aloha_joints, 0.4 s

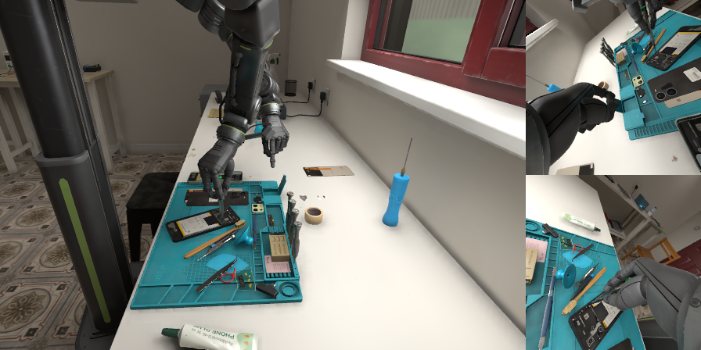R joints 65 39 -134 97 -104 70 31, 256 -298 844, 0 -2 -100, -78 -63 1, 3, tips 12 31 105, 20 45 106, 5 47 105, -8 35 52, -18 34 47. L joints 58 -2 -120 53 113 -18 -44, 421 -119 842, -6 0 -100, -13 99 1, 0, tips 28 -65 79, 24 -89 104, 5 -33 54, -8 -32 49, -18 -31 46. Torso joints 924. Base. Camera 189 -866 1180, 24 86 -45, 96 -26 2
[1.021, -0.039, -2.097, 0.929, 1.975, -0.318, -0.773, 0.00, 0.028, -0.065, 0.079, 0.024, -0.089, 0.104, 0.005, -0.033, 0.054, -0.008, -0.032, 0.049, -0.018, -0.031, 0.046, 1.132, 0.687, -2.334, 1.688, -1.819, 1.216, 0.541, 0.03, 0.012, 0.031, 0.105, 0.020, 0.045, 0.106, 0.005, 0.047, 0.105, -0.008, 0.035, 0.052, -0.018, 0.034, 0.047, 0.924, 0.000, 0.000, 0.000]

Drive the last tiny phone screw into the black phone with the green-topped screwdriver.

[1.021, -0.039, -2.097, 0.928, 1.975, -0.318, -0.774, 0.00, 0.028, -0.065, 0.079, 0.024, -0.092, 0.102, 0.005, -0.033, 0.054, -0.008, -0.032, 0.049, -0.018, -0.031, 0.046, 1.133, 0.688, -2.334, 1.690, -1.820, 1.217, 0.542, 0.00, 0.013, 0.035, 0.104, 0.020, 0.043, 0.105, 0.005, 0.046, 0.105, -0.008, 0.035, 0.052, -0.017, 0.034, 0.047, 0.924, 0.000, 0.000, 0.000]
